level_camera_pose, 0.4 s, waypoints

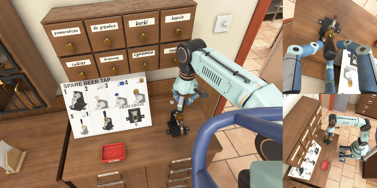R 146 528 477, 0 100 0, -100 0 -9, 34, tips 0 -25 147, 22 12 146, -22 13 146. Base. Camera 746, -4 69 72, 100 6 0
R536632369500600500400500491034t500500500i500500500m500500500 B500500500

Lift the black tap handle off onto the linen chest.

R536632369500600500401500489025t500505500i496498500m504498500
